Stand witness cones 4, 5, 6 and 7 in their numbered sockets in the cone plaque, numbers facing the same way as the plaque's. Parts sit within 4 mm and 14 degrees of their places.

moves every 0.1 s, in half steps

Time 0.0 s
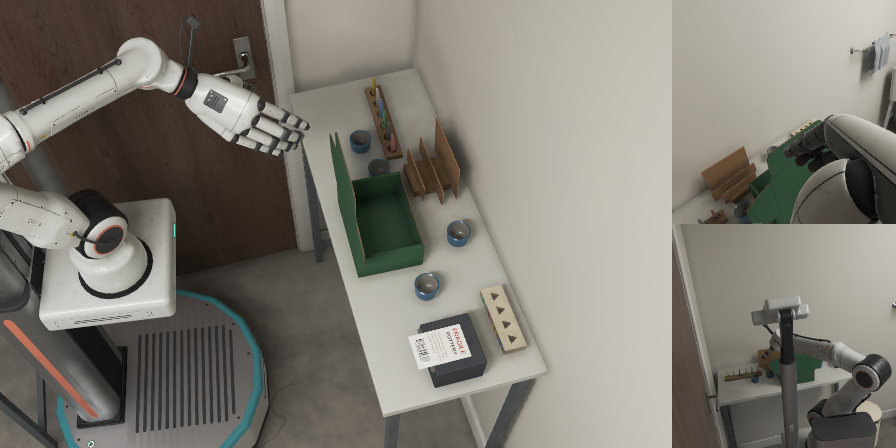C556 R456795516547574547571500430136t521485675i530648677m506649678r482650673l460647646e328747430

hold
R500500498 B501495500
B502482500
B503467500
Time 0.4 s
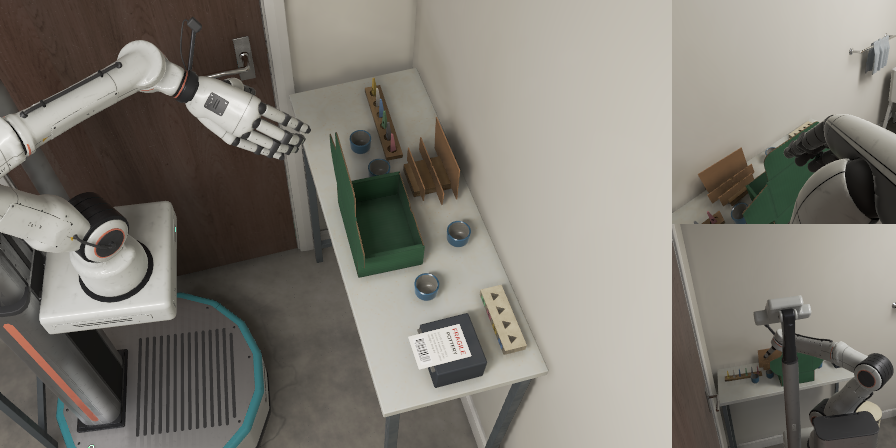C556 R457795512548574547571499430136t521484675i530648677m506649678r482650673l460647646e329747427

B505454500
B506449501
B506451501
B504461500
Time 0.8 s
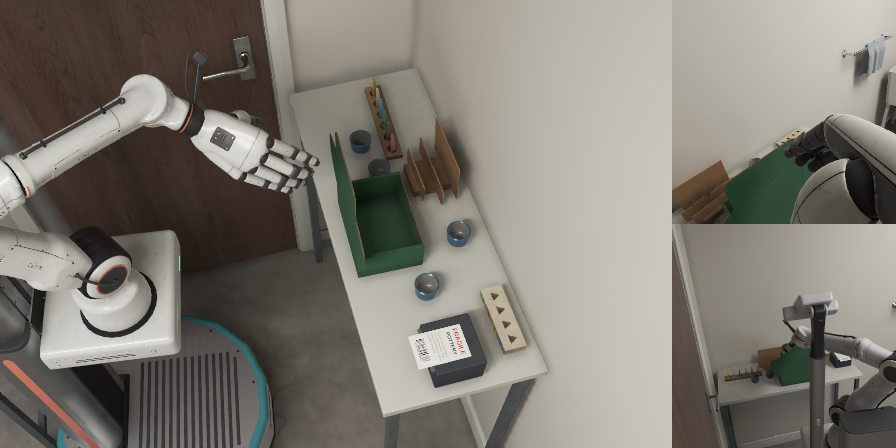C556 R461795490547574548571500430136t521484675i530648677m506649678r482650673l460647646e334747407

B502474500
hold
hold
hold
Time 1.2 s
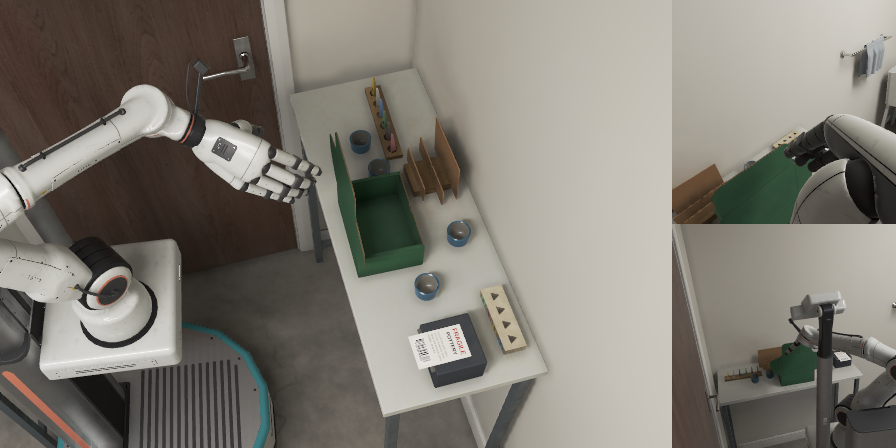C556 R462795486547574548571500430136t521484675i530648677m506649678r482650673l460647646e335747400

hold
hold
R500502498
R500510498e500512500
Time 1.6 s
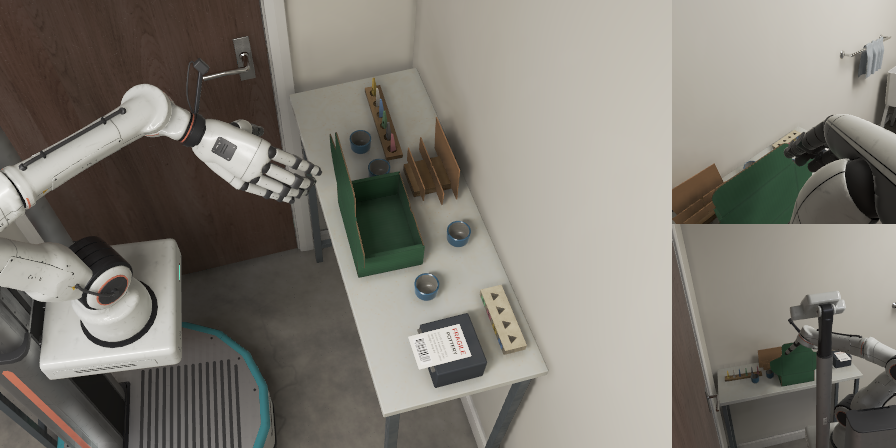C556 R462795486547574547571500430136t521484675i530648677m506649678r482650673l460647646e335747401

R500526498e500528500
R500540500e500540500
R500550500e500544500
R500552498e500544500
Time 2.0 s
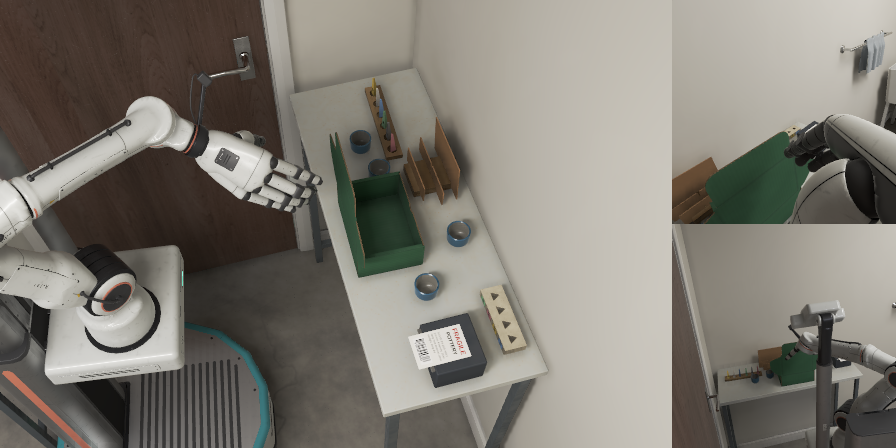C556 R462805486547574547571499430136t521484675i530648677m506649678r482650673l460647646e335754401

R500548498e500542500
R500540498e500542500
R500540500e500542500
R500540500e500542500
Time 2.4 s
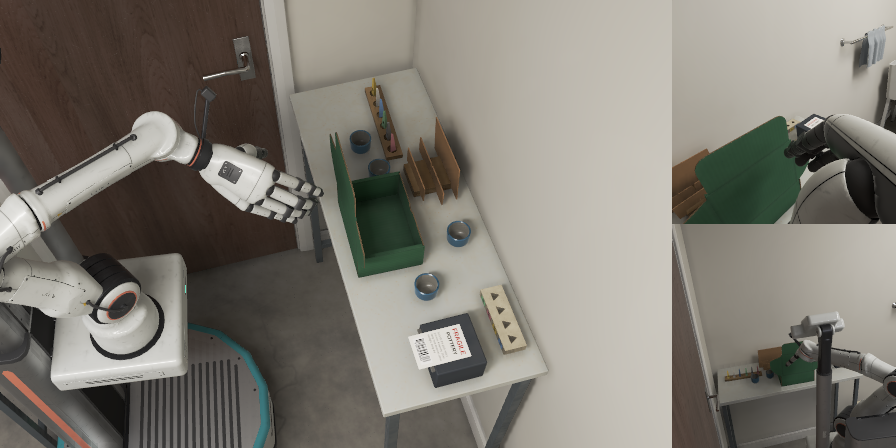C556 R462815486547574547571500430136t521484675i530648677m506649678r482650673l460647646e335763401

R500540498e500542500
R500532498e498542500
R500518498e500532500
hold
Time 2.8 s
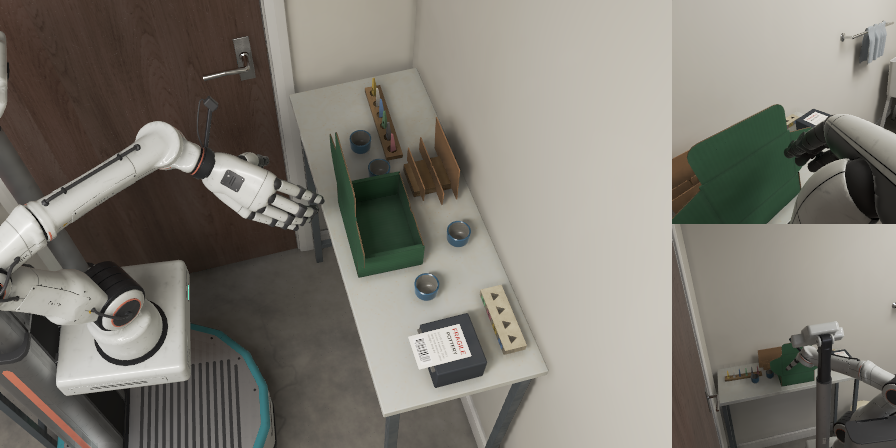C556 R462820486547574548571500430136t521484675i530648677m506649678r482650673l460647646e335772401

hold
hold
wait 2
R500500500i499500500m500497500
Ri497500500m500473498r500485502l500497502
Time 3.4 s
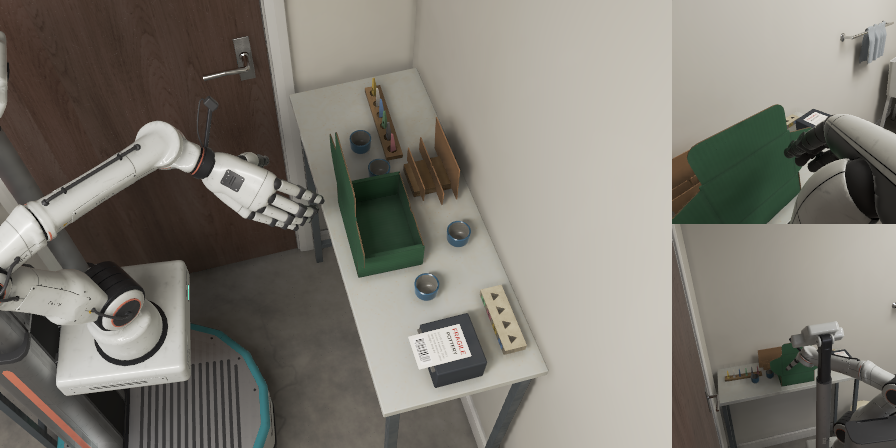C556 R462820486547574547571500430136t521485675i530649677m506649678r482650673l460647646e335772401

Ri494500500m501438479r501441491l502469509
Ri493500499m502424446r502417458l509424494
Rm503446440r503431425l510414454
Rm502478458r502469435l506446436
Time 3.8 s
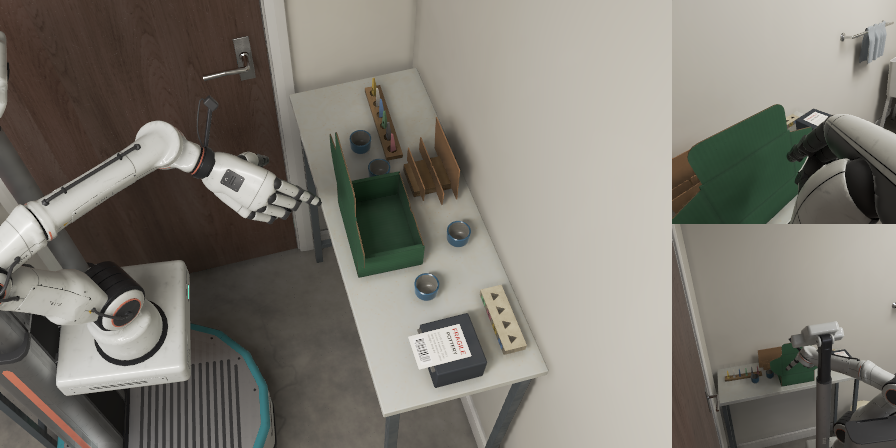C556 R462820486547574547571500430100t521484675i522644678m508567627r484562629l468568637e335772401

Rl501487452
Rm500498491r501500492l499502479
Ri500501500m500500493r501500497l501502492
R502500500498502501500t500506501i500496500m500500495
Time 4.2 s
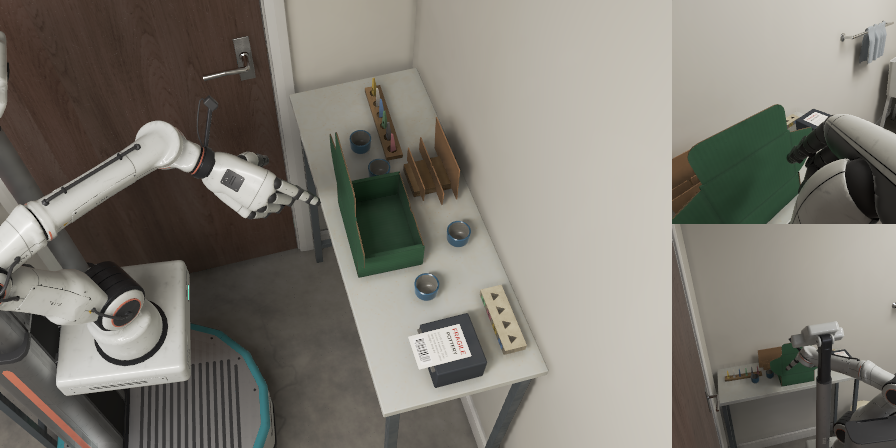C556 R462820486547574547571500430097t521484675i522643678m509562607r486557595l469555587e335772401

R503502505493506504500t500511501i500490500l501500498
R505502512486510507500t500513501i500488500
R506502518479514509500t500513500i500489500
R504500526475518508500t500512500i500488500
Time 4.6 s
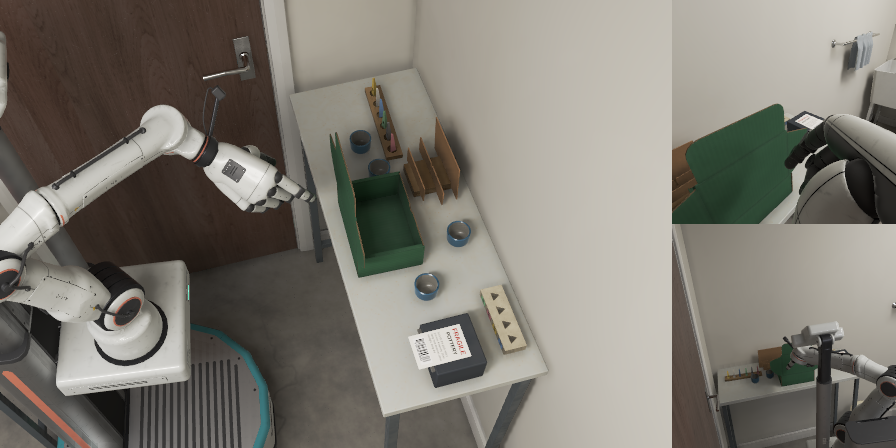C556 R463820487547579539567497426078t522497677i522632678m509562605r486557594l470555585e343767406

R502498533471518509500t500512500i500488500
R502498540468516511500t500513500i500489500
R503498546466512512500t500512500i500488494
R499498553468504513500t500510499i500488488
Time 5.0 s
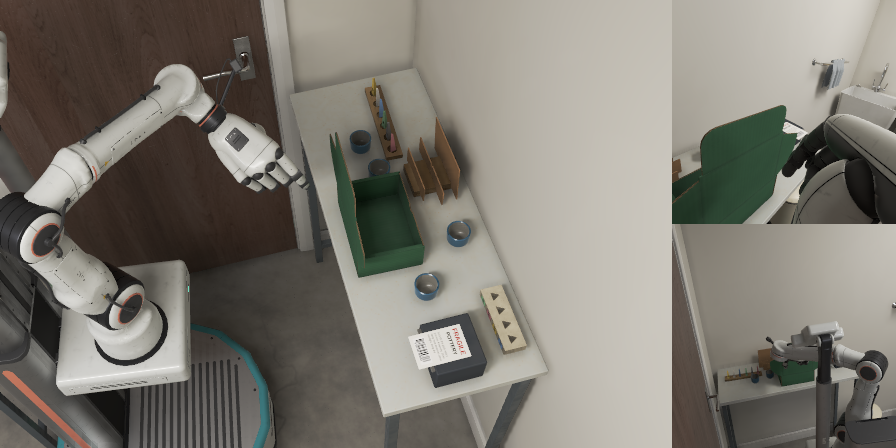C556 R463820495544589511557482420052t522515677i522614677m509562605r486557594l470555585e359761423

R495498561467496515500t500509494i501488481
R495496561470486513500t500510486i502490485
R495496561474476512500t501508483i502490491
R495494554479472509500t500503491i501490497
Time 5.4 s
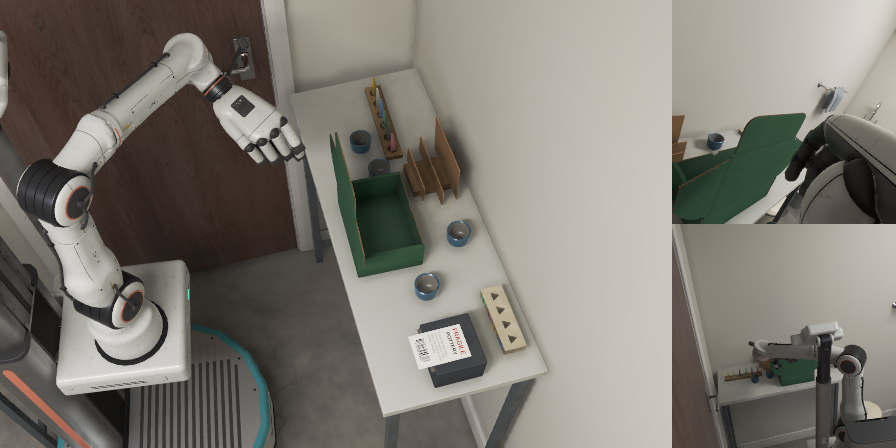C556 R461820507535593493566470431030t522528663i524598657m509562605r486557594l470555585e368760438

R494494550482468508500t501506491i500494499
R497494547484466506500t501510495i500495500
R499494543484466506500t502511495i501496500
R502496542484466506500t501508499i500497500
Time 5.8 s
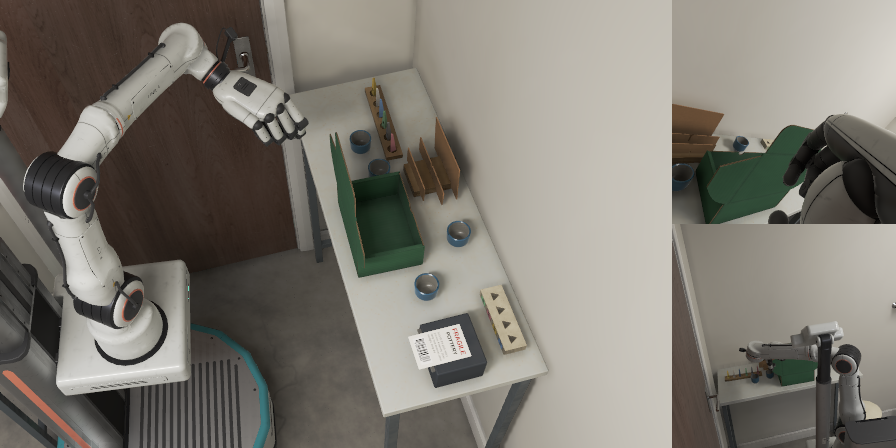C556 R460819517532594487582466453017t524538655i525591657m509562605r486557594l470555585e369760442

R504496540486466505500i500498500
R507496537486466505500
R512496536487466503500t500502500
R517498537487466503500t500498499
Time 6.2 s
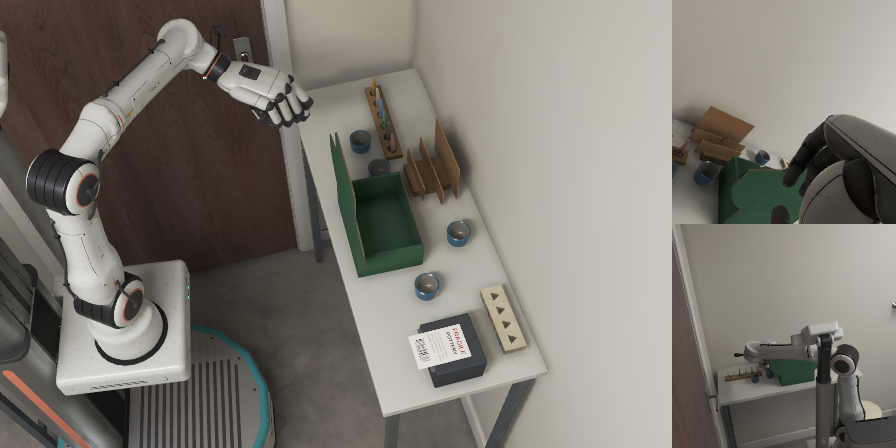C556 R462818526532593483591465479012t524542655i525590657m509562605r486557594l470555585e370760443

R520502536487466503500t501503498i501494498m500500498r500501498l501501498
R524504537486466505500t500502500i500499500m500500501r500501500l501500500
R528508536486464505500t501505499i501496498m500500499r500500499l500500499
R536512538488464505500t500500501i500502501m500500502r500500501l500500501
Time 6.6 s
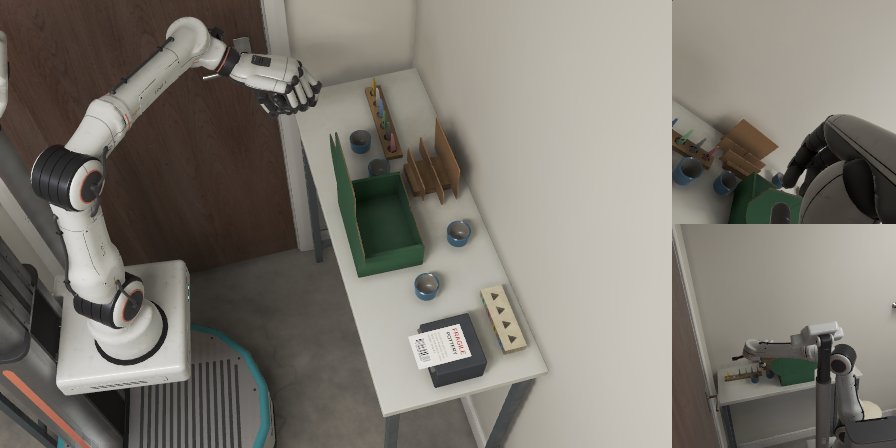C556 R467820534533592480594468507008t525545654i525587656m509561605r486557593l470555584e371761446

R542518537490464506500
R547524536490466506500i499502501
R550526537491466504500
R554530538491464504500
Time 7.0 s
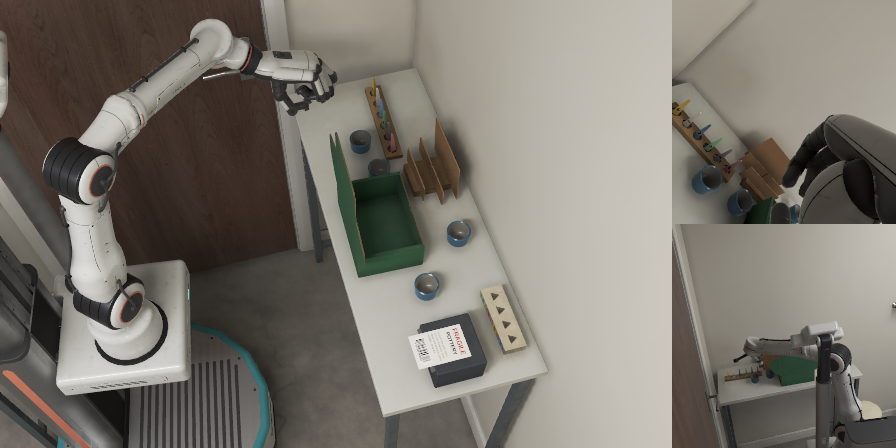C556 R477825543534592479591475534010t524544655i525589657m509561606r486557593l470556585e376762451

R558532539491464504500
R560534540491464502500
R561536544491464502500
R563538545492464500500
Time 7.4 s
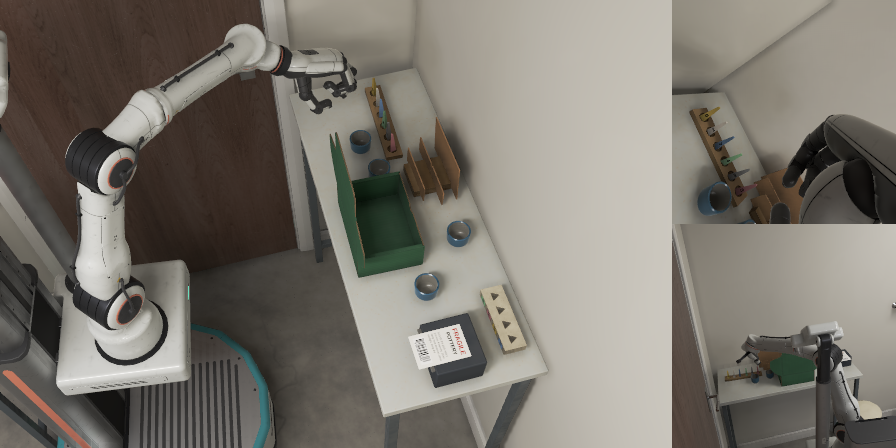C556 R490833553536591479579483558010t524544655i525589657m509561606r486557593l470556585e384765459

R566540548492464498500
R568544550493464496500
R572548551493464494500
R566550548495468495500
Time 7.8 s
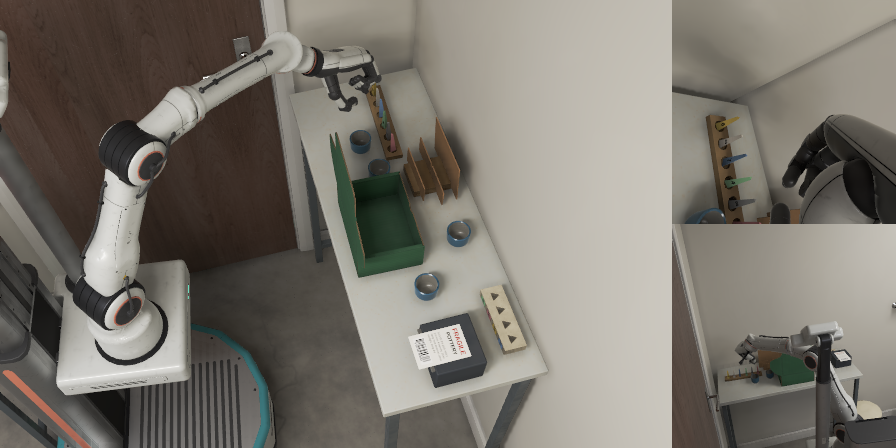C556 R505843564542589481561488579010t524544655i525589657m509561606r486557593l470556585e395773469

R558550541497474495500
R542544531499480496500
R525536517501486496500
R511520507
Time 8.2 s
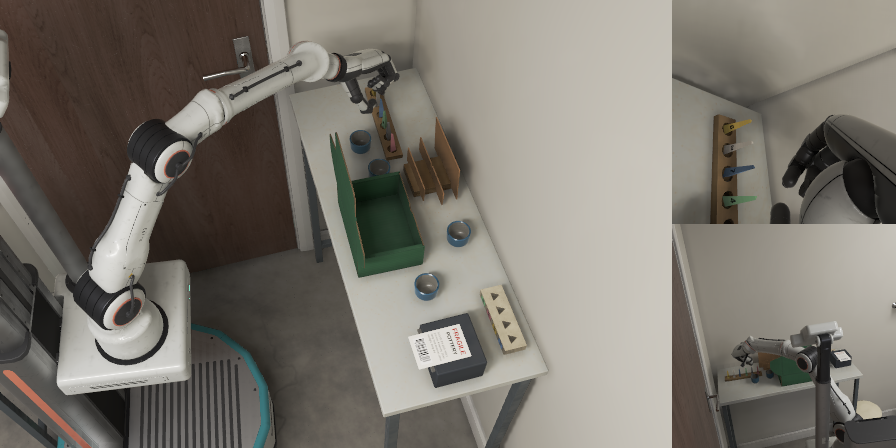C556 R515853572546587484548491587010t524544655i525589657m509561606r486557593l470556585e404780475

hold
R500500498
hold
hold
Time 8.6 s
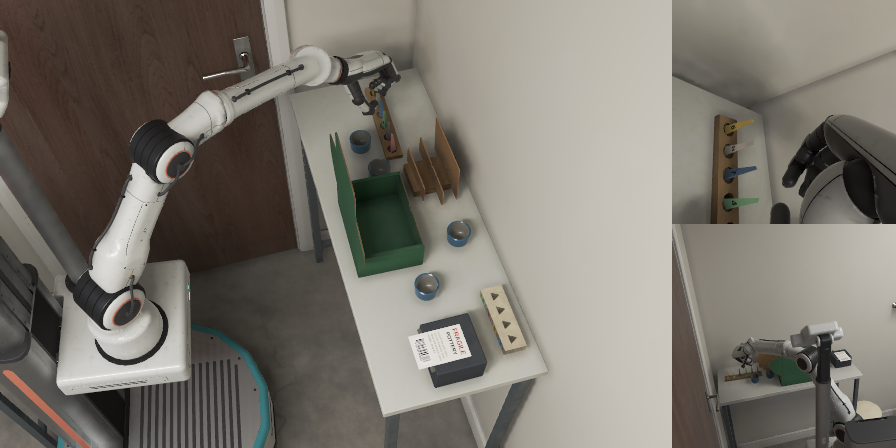C556 R515854572547587485547489587010t524544655i525589657m509561606r486557593l470556585e404780475

hold
hold
R497494495
hold
hold
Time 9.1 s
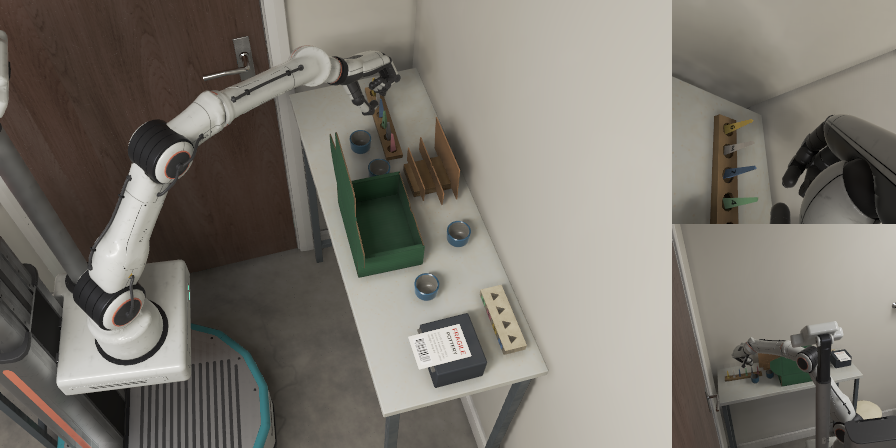C556 R515854572547587486547489587010t524544655i525589657m509561606r486557593l470556585e404780475

hold
R504510499
R512524501
R520538501
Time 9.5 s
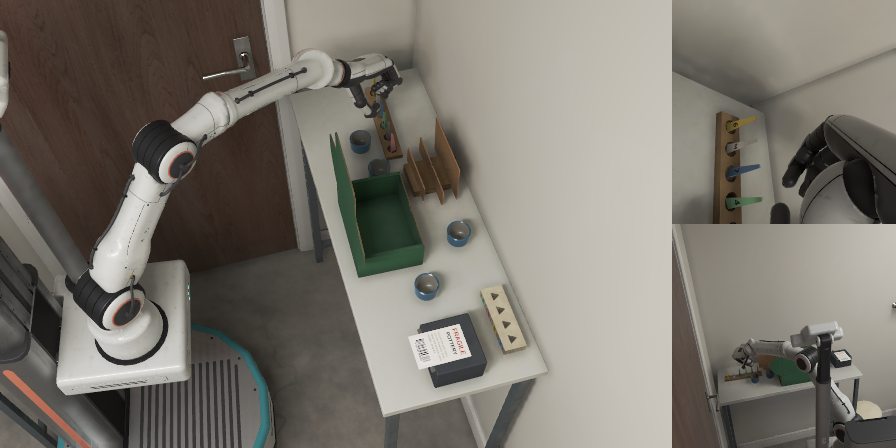C556 R517857572547587485547489587010t524544655i525589657m509561606r486557593l470556585e405781476

R520538501
R514534501
R506524500
R500524498
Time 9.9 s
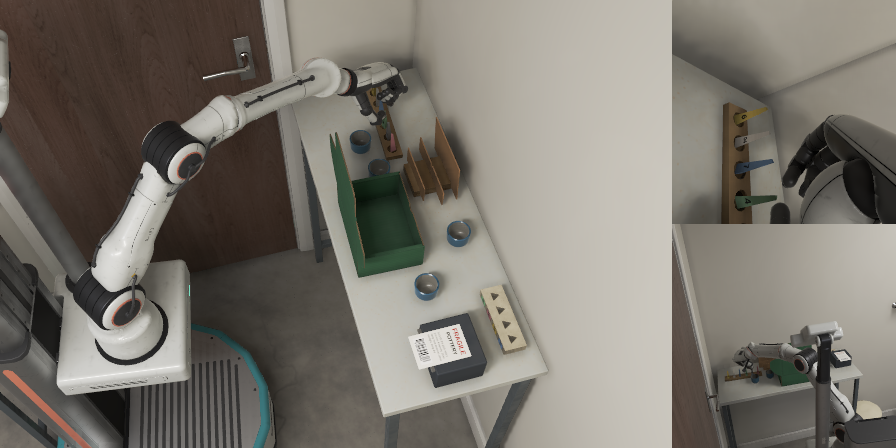C556 R520865573547587485547489587010t524544655i525589657m509561606r486557593l470556585e409785478

R499526498
R496528499
R497524497
R497514497
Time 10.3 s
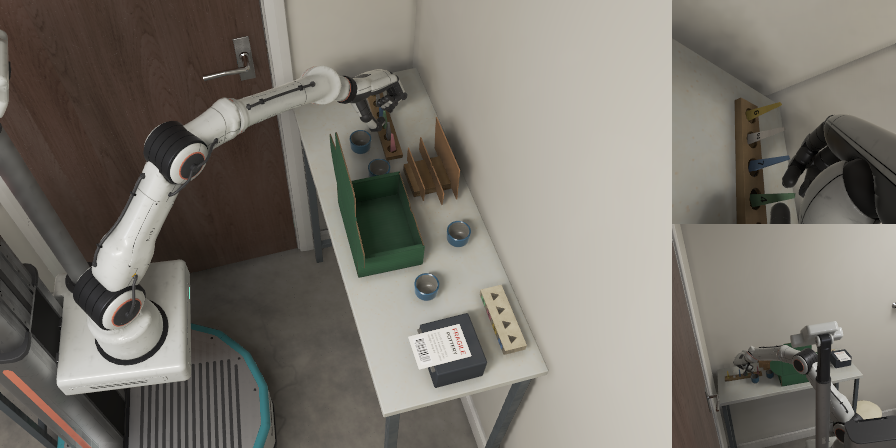C556 R520871573547587485547489587010t524544655i525589657m509561606r486557593l470556585e409786479

hold
hold
Rt500504500i501497500
Rt500506500i501495500
Ri501495500
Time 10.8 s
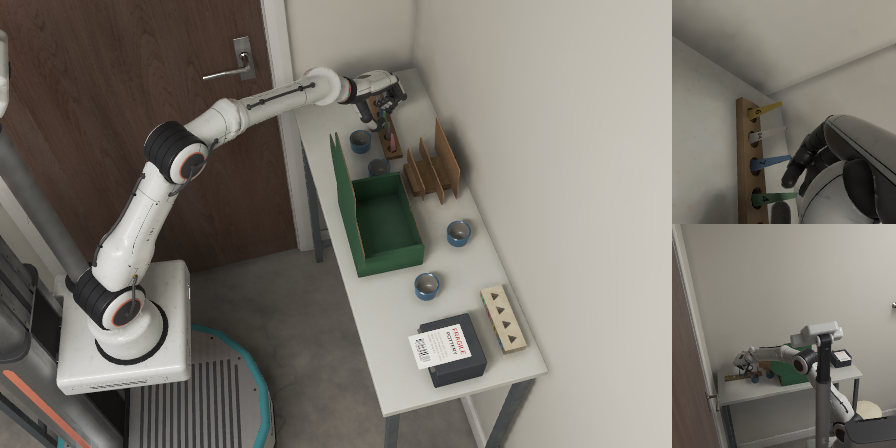C556 R520871573547587485547489587005t525547655i525587657m509561606r486557593l470556585e409786479

Rt500503500i500495500
Rt500502500i500495500
Rt500502500i500495500
Rt500503500i501494500
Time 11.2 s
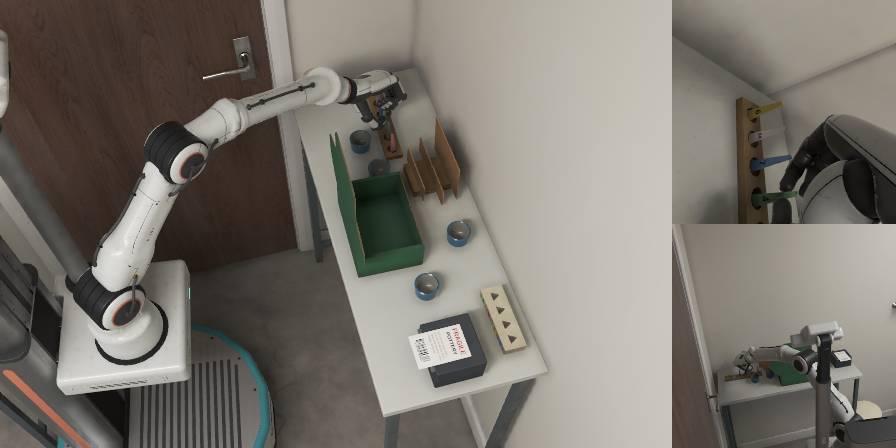C556 R520871573547587485547489587000t525551655i526581657m509561606r486557593l470556585e409786479

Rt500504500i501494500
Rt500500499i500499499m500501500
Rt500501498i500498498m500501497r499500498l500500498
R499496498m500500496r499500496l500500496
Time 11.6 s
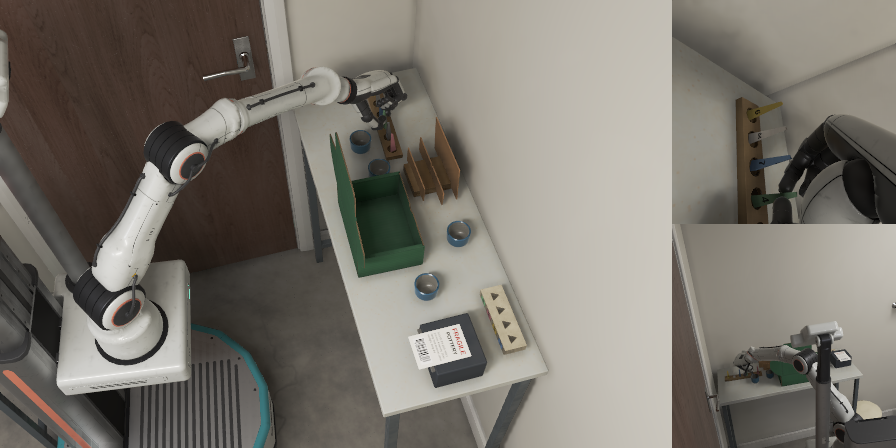C556 R520871573547587485547489587000t524551655i526579657m509562605r486557593l470556584e409786479

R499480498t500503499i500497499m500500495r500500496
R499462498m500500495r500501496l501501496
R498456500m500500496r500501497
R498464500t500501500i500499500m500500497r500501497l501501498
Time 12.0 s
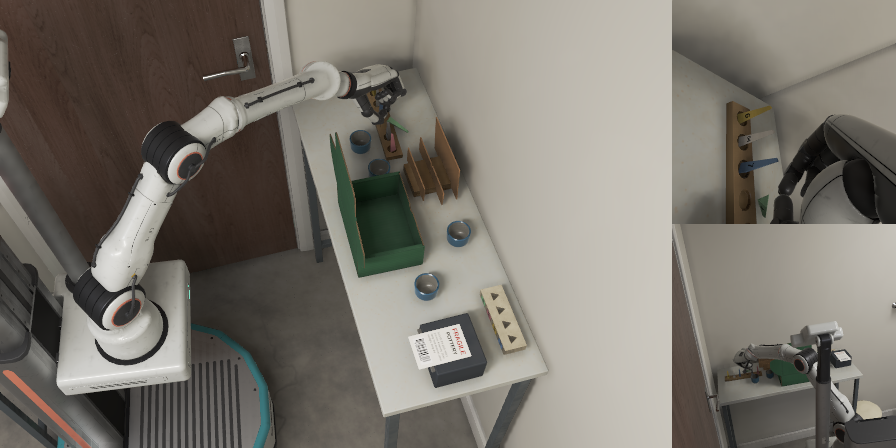C556 R520866573547587486547489587000t524554654i526576656m509562599r486558588l470557579e408785478

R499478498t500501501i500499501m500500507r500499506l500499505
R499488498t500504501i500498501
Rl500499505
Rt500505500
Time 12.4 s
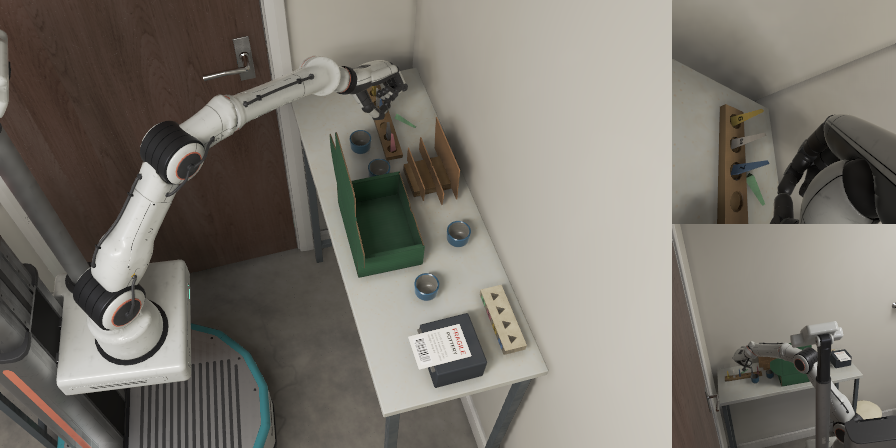C556 R520863573547587485547489587000t524556655i526575658m509562605r486557593l470556584e408784478

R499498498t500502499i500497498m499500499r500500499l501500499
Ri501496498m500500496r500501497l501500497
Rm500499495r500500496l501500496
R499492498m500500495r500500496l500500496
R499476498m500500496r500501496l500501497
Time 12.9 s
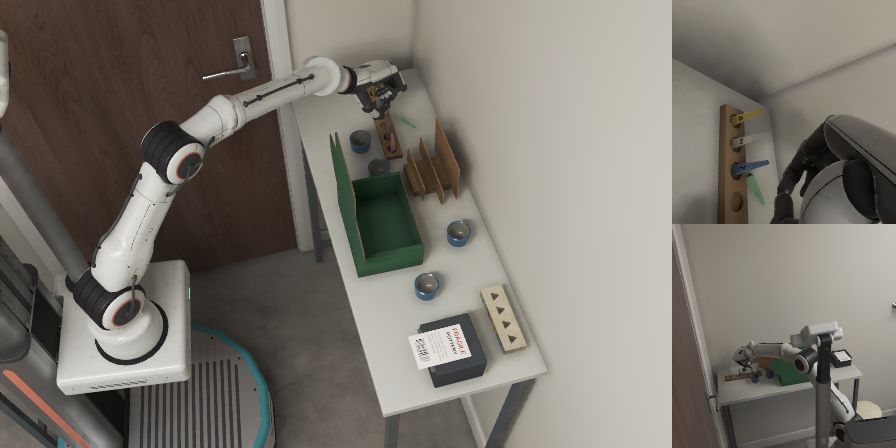C556 R520863573547587485547489587000t524556655i527574657m509561600r486557589l470556581e408784477

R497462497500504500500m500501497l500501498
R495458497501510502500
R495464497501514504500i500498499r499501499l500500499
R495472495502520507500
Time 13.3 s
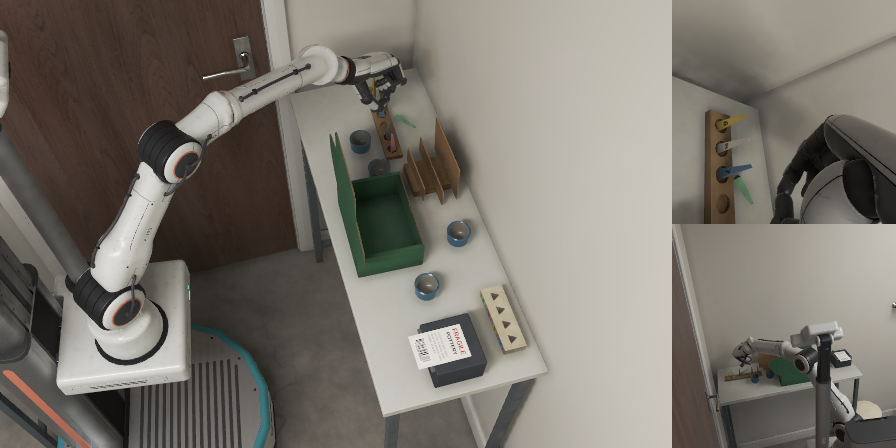C556 R519855573545588483553489584000t524556655i527574657m509562597r486558587l469557579e407784477

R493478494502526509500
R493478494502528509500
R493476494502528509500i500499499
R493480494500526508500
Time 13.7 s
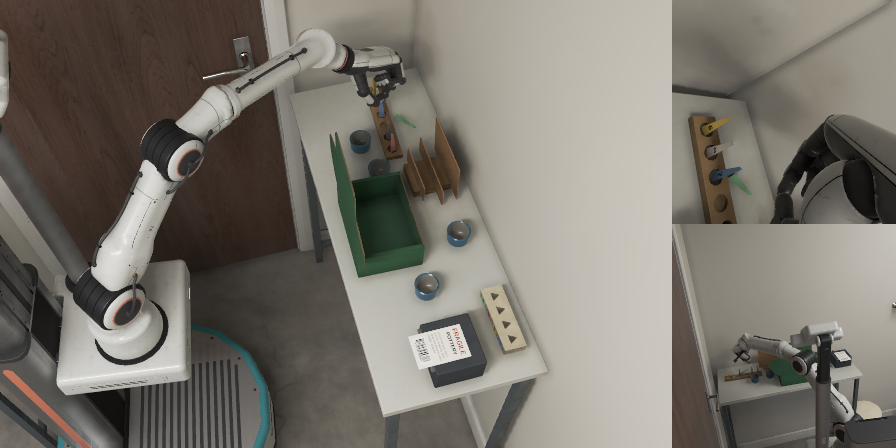C556 R518851571534591478569492572000t524556655i527574657m509562597r485559586l469557578e408786481

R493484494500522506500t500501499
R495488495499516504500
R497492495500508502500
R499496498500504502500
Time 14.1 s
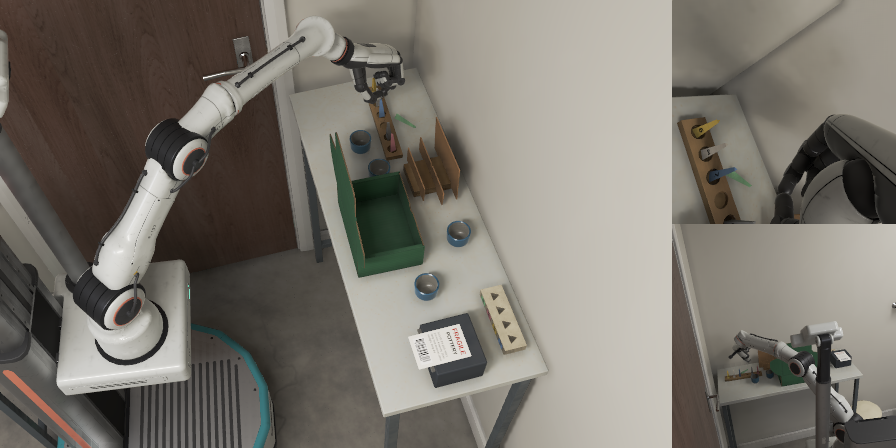C556 R517849571528593474578494563000t524556654i526574657m509562597r485559586l469557578e409789483

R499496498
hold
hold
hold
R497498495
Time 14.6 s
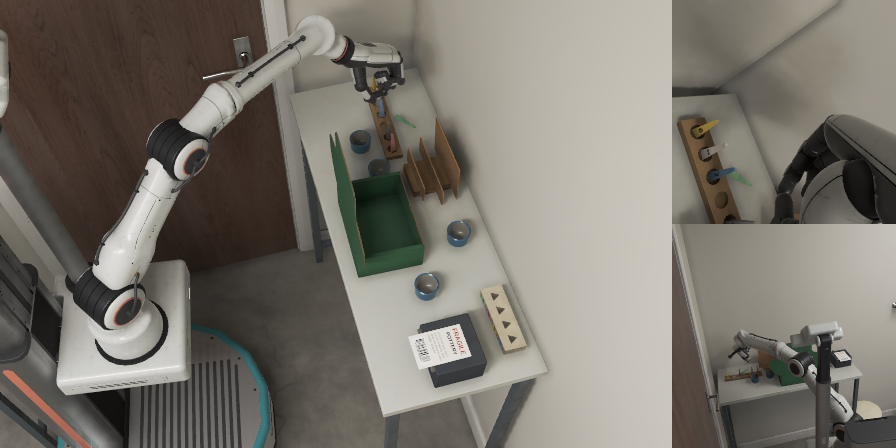C556 R517849571527593474578495562000t524556654i526574657m509562597r485559586l469557578e409790484

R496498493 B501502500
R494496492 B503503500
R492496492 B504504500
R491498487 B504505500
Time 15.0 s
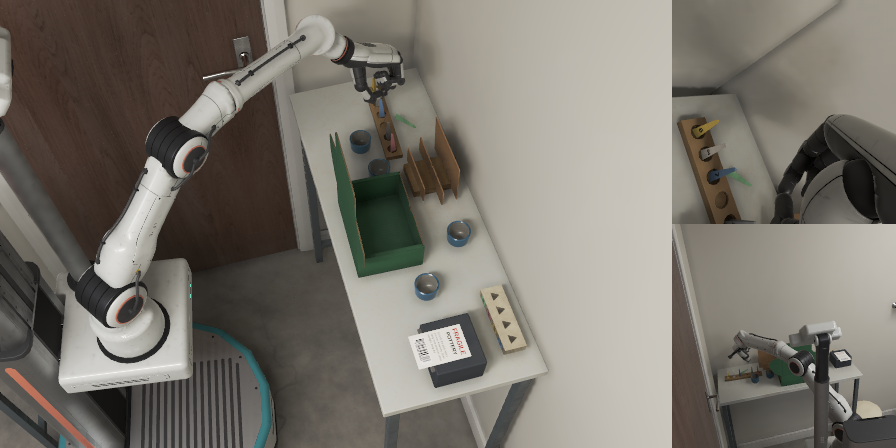C556 R517849571527593474578495562000t524556654i526574657m509562597r485559586l469557578e409788484

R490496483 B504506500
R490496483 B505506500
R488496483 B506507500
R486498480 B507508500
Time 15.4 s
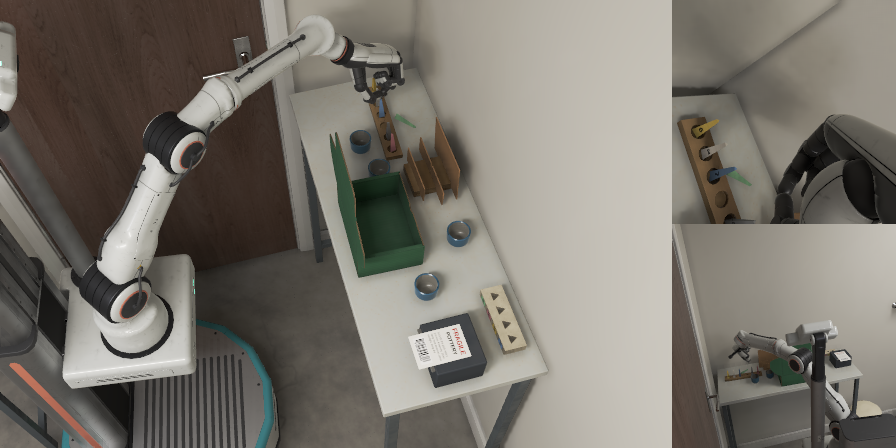C556 R517849570527593474578495562000t524556654i526574657m509562597r485559586l469557578e409785484

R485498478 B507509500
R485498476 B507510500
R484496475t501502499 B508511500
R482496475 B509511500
